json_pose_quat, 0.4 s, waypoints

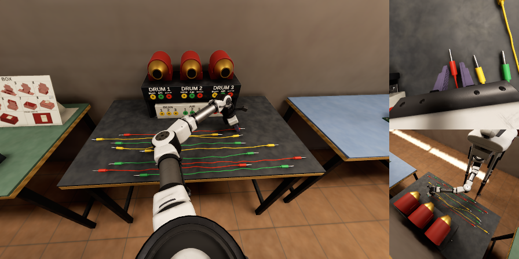R 835 -295 816, -1 -50 -87, -100 -1 1, 26. Base. Head -4 44. Camera 252 -5 1382, 72 -5 -69, -6 -100 0
{"arm": {"position": [0.835, -0.295, 0.816], "rotation": [0.186, 0.687, -0.679, 0.179], "gripper": 0.026}, "base": [0.000, 0.000, 0.000], "head": [-0.063, 0.765]}

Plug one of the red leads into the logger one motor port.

{"arm": {"position": [0.835, -0.295, 0.815], "gripper": 0.000}}
